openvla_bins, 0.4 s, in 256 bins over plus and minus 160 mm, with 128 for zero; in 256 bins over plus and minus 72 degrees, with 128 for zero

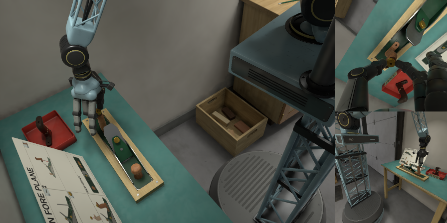R -272 -7 1067, 7 66 75, -26 73 -63, 20, tips 0 -23 175, 30 100 175, 0 20 178, -30 100 175. Base. Camera 923, -8 -66 -75

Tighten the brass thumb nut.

128 127 129 134 182 190 8 128 128 128 128 128 128 128 128 128 128 128 128 128 128 128
